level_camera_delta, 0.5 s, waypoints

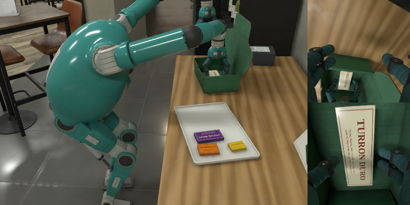R 287 664 1412, 0 100 -1, 100 0 7, 63, tips 0 -41 145, 12 40 146, -12 39 146. L 275 531 1641, 7 100 -5, 97 -6 24, 78, tips 0 48 146, 12 -47 147, -12 -47 147. Base. Camera 1487, -2 50 86, 100 3 0

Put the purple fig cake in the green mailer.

R505421410500500500512t500493500i500507500m500507500 L500500500500500500501t500500500m500500500 B500500500
